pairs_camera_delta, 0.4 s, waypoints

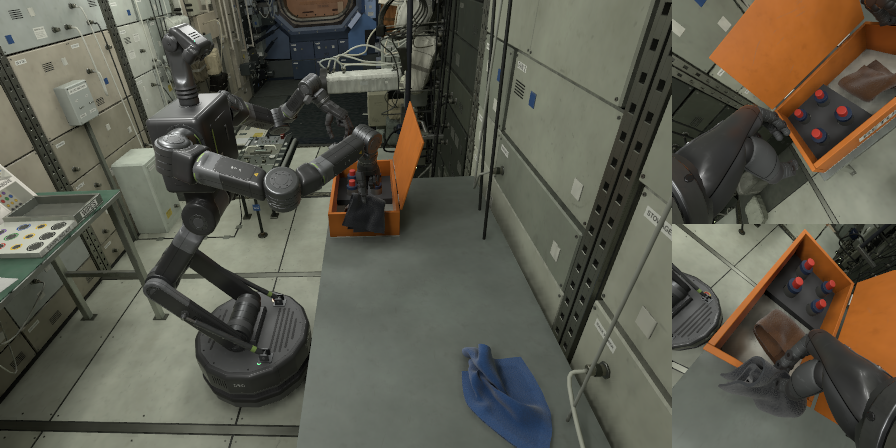R 93 -88 1318, 4 97 24, 9 -24 97, 3, tips 14 28 126, 25 46 124, 8 47 125, -10 43 56, -22 42 51. L 11 -355 1589, 7 83 55, -97 -7 23, 40, tips 15 -20 124, 24 -74 125, 6 -74 125, -10 -40 66, -21 -39 60. Base. Camera 797, -7 -83 -55

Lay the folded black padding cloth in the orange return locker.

R: position x=+11 y=-14 z=+94 rotation rx=-16.1 ry=+0.6 rz=+1.6 grip=-3 thumb thumb_x=+4 thumb_y=+31 thumb_z=-11 index index_x=-5 index_y=-9 index_z=-4 middle middle_x=-3 middle_y=-11 middle_z=-7 ring ring_x=+0 ring_y=+0 ring_z=+0 little little_x=+0 little_y=+0 little_z=+0 | L: position x=+0 y=+0 z=+0 grip=-1 thumb thumb_x=+0 thumb_y=+0 thumb_z=+0 index index_x=+0 index_y=+0 index_z=+0 middle middle_x=+0 middle_y=+0 middle_z=+0 little little_x=+0 little_y=+0 little_z=+0 | base forward=+0 left=+0 turn_left=+0.0
